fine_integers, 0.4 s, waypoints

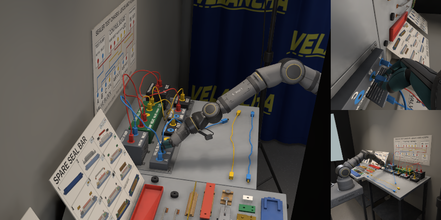R 717 178 66, 73 -31 -61, 34 94 -7, 4, tips 13 28 104, 14 50 105, 5 38 53. Base. Camera 453 1684 969, 15 -88 -44, -98 -19 3
71670,17808,6636,3523,22161,-2626,373,1299,2762,10440,1371,5035,10529,534,3757,5271,0,0,0

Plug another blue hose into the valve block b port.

71713,17476,5285,3523,22168,-2629,0,1464,4425,9834,1616,3288,9830,531,3763,5269,-14,1,0
